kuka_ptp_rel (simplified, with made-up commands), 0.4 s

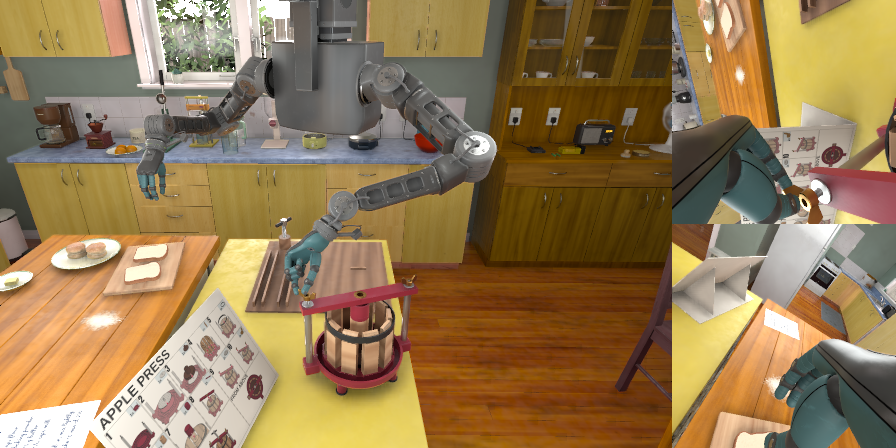R joints -33 48 28 128 61 -64 -8, 391 -398 1202, 1 1 -100, 94 34 1, 36, tips 15 22 124, 24 72 126, 6 72 125, -10 40 66. L joints 36 61 -67 113 28 -37 -44, 534 235 1128, 75 29 -59, -7 93 37, 0, tips 16 -35 124, 16 -57 125, 7 -44 66, -10 -42 59. Torso joints 738. Base. Camera 1208 697 1692, -79 -43 -44, -48 88 0

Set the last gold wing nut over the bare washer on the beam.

R: GRIP(35.9)
L: PTP_REL {A1 -0.31, A2 -0.69, A3 -0.19, A4 -0.98, A5 -0.45, A6 0.14, A7 -0.04}
L: GRIP(0.0)
